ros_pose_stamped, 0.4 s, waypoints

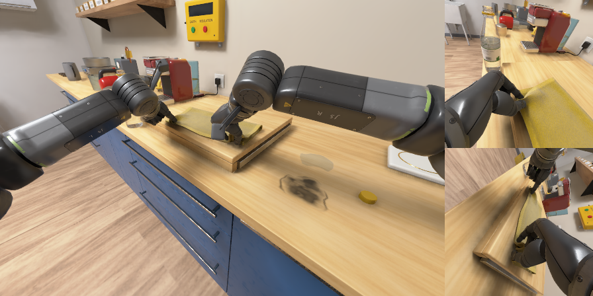R 646 -66 67, 34 -33 -88, 71 71 0, 9, tips 15 32 124, 15 69 125, 6 43 72, -10 41 64, -21 40 58. L 800 133 71, 52 -48 -70, -68 -73 0, 0, tips 16 -37 125, 17 -52 126, 6 -45 63, -10 -42 56, -22 -42 51. Head -4 16. Camera 232 -6 296, 85 -7 -53, -7 -100 2
right_pose: {position: {x: 0.6462, y: -0.0660, z: 0.0668}, orientation: {x: 0.370, y: 0.896, z: -0.092, w: 0.226}}
right_gripper: {position: 0.0089}
right_thumb: {thumb_x: 0.0152, thumb_y: 0.0323, thumb_z: 0.1240}
right_index: {index_x: 0.0147, index_y: 0.0691, index_z: 0.1255}
right_middle: {middle_x: 0.0059, middle_y: 0.0433, middle_z: 0.0724}
right_ring: {ring_x: -0.0095, ring_y: 0.0408, ring_z: 0.0642}
right_little: {little_x: -0.0209, little_y: 0.0397, little_z: 0.0578}
left_pose: {position: {x: 0.7998, y: 0.1330, z: 0.0706}, orientation: {x: 0.859, y: -0.339, z: 0.358, w: 0.141}}
left_gripper: {position: 0.0000}
left_thumb: {thumb_x: 0.0156, thumb_y: -0.0366, thumb_z: 0.1250}
left_index: {index_x: 0.0165, index_y: -0.0522, index_z: 0.1258}
left_middle: {middle_x: 0.0063, middle_y: -0.0453, middle_z: 0.0625}
left_ring: {ring_x: -0.0098, ring_y: -0.0418, ring_z: 0.0562}
left_little: {little_x: -0.0218, little_y: -0.0415, little_z: 0.0507}
head: {pan: -0.068, tilt: 0.279}

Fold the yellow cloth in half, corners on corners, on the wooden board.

right_pose: {position: {x: 0.6463, y: -0.0671, z: 0.0655}, orientation: {x: 0.371, y: 0.896, z: -0.094, w: 0.225}}
right_gripper: {position: 0.0073}
right_thumb: {thumb_x: 0.0153, thumb_y: 0.0322, thumb_z: 0.1240}
right_index: {index_x: 0.0149, index_y: 0.0662, index_z: 0.1251}
right_middle: {middle_x: 0.0058, middle_y: 0.0435, middle_z: 0.0727}
right_ring: {ring_x: -0.0095, ring_y: 0.0408, ring_z: 0.0643}
right_little: {little_x: -0.0209, little_y: 0.0397, little_z: 0.0588}
left_pose: {position: {x: 0.8000, y: 0.1333, z: 0.0705}, orientation: {x: 0.859, y: -0.339, z: 0.358, w: 0.140}}
left_thumb: {thumb_x: 0.0216, thumb_y: -0.0824, thumb_z: 0.0976}
left_index: {index_x: 0.0268, index_y: -0.0077, index_z: 0.0947}
left_middle: {middle_x: 0.0064, middle_y: -0.0445, middle_z: 0.0631}
left_ring: {ring_x: -0.0099, ring_y: -0.0435, ring_z: 0.0555}
left_little: {little_x: -0.0213, little_y: -0.0412, little_z: 0.0509}
